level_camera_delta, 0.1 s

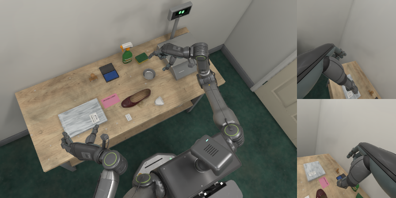R 164 1084 689, -52 85 -14, -81 -42 41, 61, tips 18 2 148, 18 109 149, 7 52 89, -12 48 78, -25 46 71. L -189 978 254, -21 60 77, 96 -4 29, 114, tips 18 13 147, 25 -124 148, 5 -124 149, -15 -125 145, -33 -123 122. Camera 1584, 10 91 39, 99 -10 0

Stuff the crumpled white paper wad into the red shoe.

R520572489527487492501t500500500i500500500m500500500r500500500l500500500 L500500500500500500500
